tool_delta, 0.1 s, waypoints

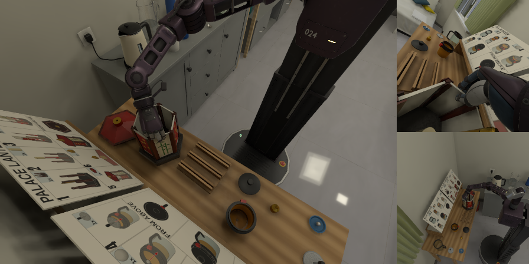R -127 555 334, 5 99 -12, 39 -13 -91, 0, tips 13 33 105, 21 45 105, 6 45 105, -9 36 47, -18 35 43. Base. Camera 732, 1 84 54, 100 -1 0

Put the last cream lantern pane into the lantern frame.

R500500501t500499500i500499500m500499500r500500500l500500500 B499501499
